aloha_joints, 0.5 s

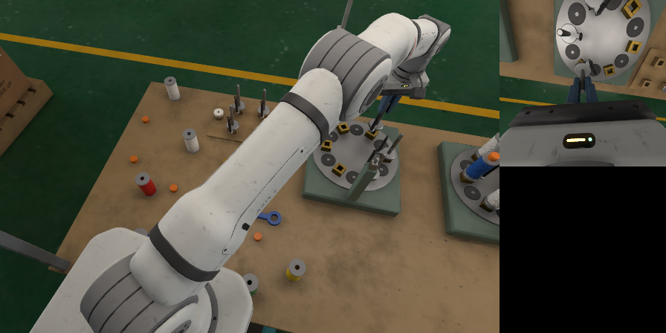R joints 24 65 50 0 65 133, 726 -295 972, 0 0 -100, -39 92 1, 9. Torso joints 611. Base. Camera 71 -148 1605, 47 19 -86, 36 -93 -1
[0.418, 1.128, 0.879, 0.003, 1.140, 2.320, 0.08, 0.611, 0.000, 0.000, 0.000]

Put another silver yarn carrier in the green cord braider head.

[0.421, 1.135, 0.875, 0.003, 1.132, 2.322, 0.00, 0.611, 0.000, 0.000, 0.000]
